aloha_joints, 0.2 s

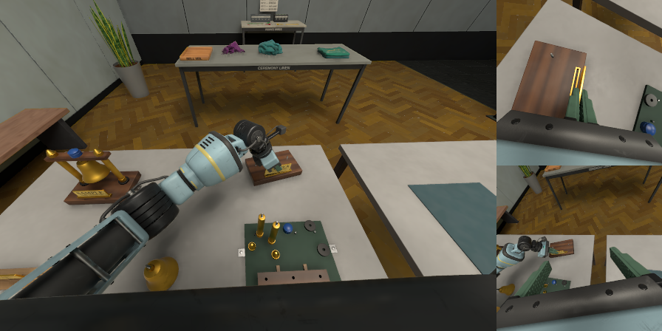R joints 49 88 22 117 -77 86 17, 404 -421 1290, 72 25 -65, 30 -95 -4, 110. L joints 80 -4 -57 62 -120 72 -25, 571 -132 903, 13 -52 -84, -97 -24 1, 3. Torso joints 453. Base. Camera 165 -3 1367, 67 -3 -74, -4 -100 0
[1.405, -0.065, -0.999, 1.088, -2.098, 1.255, -0.429, 0.03, 0.858, 1.541, 0.377, 2.049, -1.350, 1.501, 0.293, 1.00, 0.453, 0.000, 0.000, 0.000]

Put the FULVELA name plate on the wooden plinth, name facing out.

[1.408, -0.065, -0.996, 1.072, -2.092, 1.251, -0.445, 0.00, 0.858, 1.541, 0.377, 2.049, -1.350, 1.501, 0.293, 1.00, 0.453, 0.000, 0.000, 0.000]
